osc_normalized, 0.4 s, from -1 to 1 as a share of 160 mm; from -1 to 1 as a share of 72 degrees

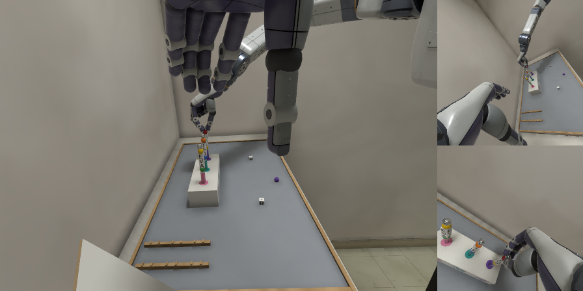R 559 -337 186, 0 1 -100, 100 -8 0, 3, tips 14 38 124, 24 55 125, 6 56 126, -10 43 56, -22 42 51. L 478 150 364, 11 -23 -97, -40 88 -26, 96, tips 15 12 123, 21 -106 124, 4 -106 125, -13 -107 122, -28 -104 102. Base. Camera 493 349 408, 3 -92 -39, -100 -1 -7

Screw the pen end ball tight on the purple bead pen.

[0.011, 0.003, 0.000, -0.003, -0.003, -0.611, 1.00, 0.000, 0.000, 0.000, 0.000, -0.008, -0.001, 0.000, 0.000, 0.000, 0.000, 0.000, 0.000, 0.000, 0.000, 0.000, 0.000, 0.000, 0.000, 0.000, 0.000, 0.000, -1.00, 0.000, 0.000, 0.000, 0.000, 0.000, 0.000, 0.000, 0.000, 0.000, 0.000, 0.000, 0.000, 0.000, 0.000, 0.000, 0.000, 0.000, 0.000]
